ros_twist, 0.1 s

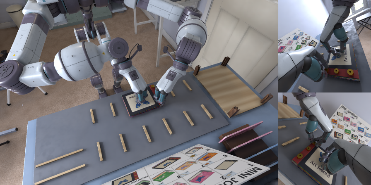R 729 60 848, 0 0 -100, 100 10 0, 0, tips 21 49 152, 33 69 154, 8 68 153. L 791 155 851, 6 -9 -99, -51 86 -10, 0, tips 18 -48 152, 34 -73 155, 8 -60 150. Base. Camera 1129 -100 1449, -56 23 -80, 41 91 -3

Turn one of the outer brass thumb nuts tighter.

right_twist: {linear: {x: 0.000, y: 0.000, z: 0.000}, angular: {x: 0.00, y: 0.00, z: 0.00}}
right_gripper: {position: 0.000}
right_thumb: {thumb_x: 0.000, thumb_y: 0.000, thumb_z: 0.000}
right_index: {index_x: 0.000, index_y: 0.000, index_z: 0.000}
right_middle: {middle_x: 0.000, middle_y: 0.000, middle_z: 0.000}
left_twist: {linear: {x: 0.000, y: 0.000, z: 0.000}, angular: {x: 0.00, y: 0.00, z: 0.00}}
left_gripper: {position: 0.000}
left_thumb: {thumb_x: 0.000, thumb_y: 0.000, thumb_z: 0.000}
left_index: {index_x: 0.001, index_y: 0.012, index_z: -0.006}
left_middle: {middle_x: 0.000, middle_y: 0.000, middle_z: 0.000}
cmd_vel: {linear: {x: 0.000, y: 0.000}, angular: {z: 0.00}}
